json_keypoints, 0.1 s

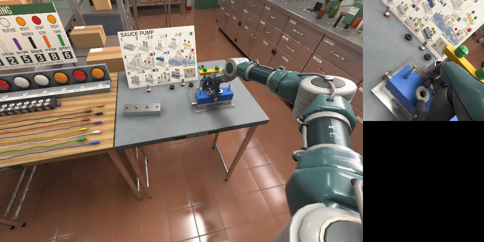R 673 -422 927, -1 6 -100, 100 9 0, 16, tips 18 25 107, 17 66 108, 6 45 63, -10 43 56, -22 42 51. Base. Head -23 49. Camera 126 -36 1467, 61 -25 -75, -39 -92 0
{"arm": {"points": [673.7, -428.8, 1046.6, 654.8, -423.1, 926.9, 690.3, -420.0, 926.7], "thumb": [17.7, 24.9, 107.1], "index": [17.2, 66.1, 108.3], "middle": [6.4, 45.0, 62.8], "ring": [-10.0, 43.1, 55.9], "little": [-21.8, 41.5, 51.3]}, "base": [0.0, 0.0, 0.000], "head": [-0.401, 0.850]}

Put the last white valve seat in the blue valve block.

{"arm": {"points": [673.7, -428.6, 1045.0, 653.7, -423.0, 925.3, 690.9, -419.7, 925.1], "thumb": [17.6, 23.4, 107.1], "index": [17.3, 67.7, 108.4], "middle": [6.4, 45.0, 62.7], "ring": [-10.2, 43.4, 55.7], "little": [-21.1, 40.6, 52.1]}, "base": [-0.1, 0.0, 0.000], "head": [-0.401, 0.849]}
